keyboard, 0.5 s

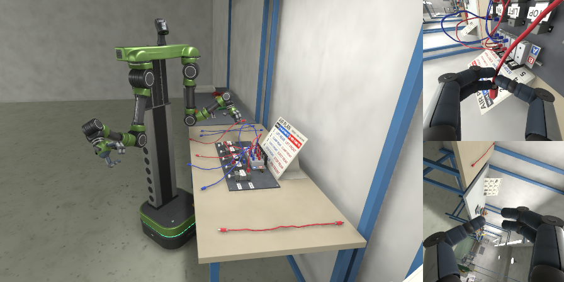R -423 523 996, 87 16 -47, 32 -91 28, 24, tips 0 -21 130, 12 20 130, -12 20 131. L 207 584 1671, 36 39 -85, 5 90 43, 0, tips 0 10 128, 12 -5 131, -12 -8 130. Base. Camera 804, 0 40 91, 100 0 0

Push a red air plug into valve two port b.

L> a75 r37 s83 k16 e9 j9 x1
